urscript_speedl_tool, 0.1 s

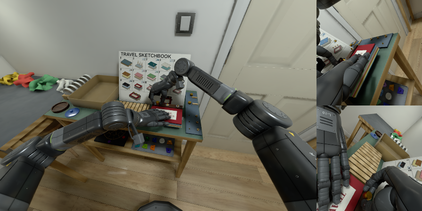R -6 378 429, -5 100 0, -99 -5 12, 16, tips 15 31 125, 24 61 126, 6 63 125, -10 40 66, -21 39 60. L -30 424 284, 9 99 8, -77 12 -62, 30, tips 56 -104 75, 27 -143 97, 4 -153 102, -18 -145 98, -40 -123 85. Base. Head 4 33. Camera 1256, -1 68 73, 100 1 0

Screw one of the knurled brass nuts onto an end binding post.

speedl(in_tool([0.000, 0.000, 0.000, 0.00, 0.00, 0.00]), a=5) # right
rq_move(255) # right
set_thumb([0.002, 0.016, -0.001]) # right
set_index([0.000, -0.019, 0.000]) # right
set_middle([0.000, 0.028, 0.004]) # right
set_ring([0.000, 0.000, 0.000]) # right
set_little([0.000, 0.000, 0.000]) # right
speedl(in_tool([0.000, 0.000, 0.000, 0.00, 0.00, 0.00]), a=5) # left
rq_move(216) # left
set_thumb([0.000, 0.000, 0.000]) # left
set_index([0.000, 0.000, 0.000]) # left
set_middle([0.000, 0.000, 0.000]) # left
set_ring([0.000, 0.000, 0.000]) # left
set_little([0.000, 0.000, 0.000]) # left
set_base([0.000, 0.000, 0.00])
set_head([0.00, 0.00])
